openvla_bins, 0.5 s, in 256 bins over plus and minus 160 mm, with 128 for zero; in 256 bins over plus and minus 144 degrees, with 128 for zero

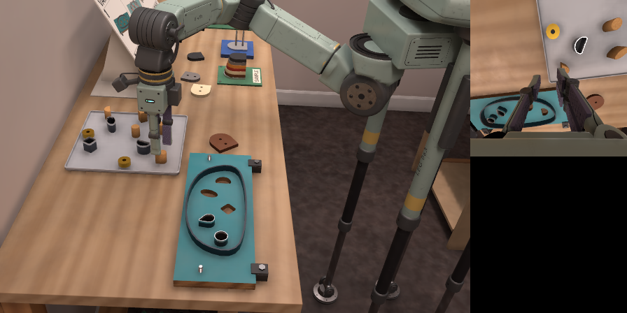R -160 -32 1018, -6 80 59, 15 -58 80, 29. Base. Camera 687, 6 -79 -60

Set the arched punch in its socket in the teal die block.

93 110 177 127 136 134 62 128 128 128
